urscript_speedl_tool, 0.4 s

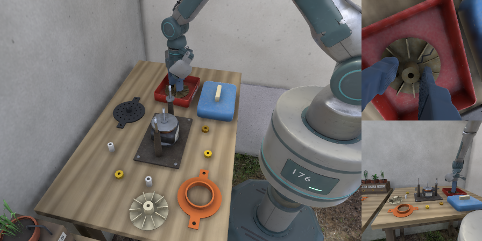R -7 587 811, 5 100 -8, 53 -9 -85, 38. Base. Camera 620, 0 69 72, 100 0 0

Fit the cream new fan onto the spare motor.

speedl(in_tool([-0.003, 0.020, -0.132, 0.00, 0.00, 0.00]), a=5)
rq_move(148)
set_base([0.000, 0.000, 0.000])
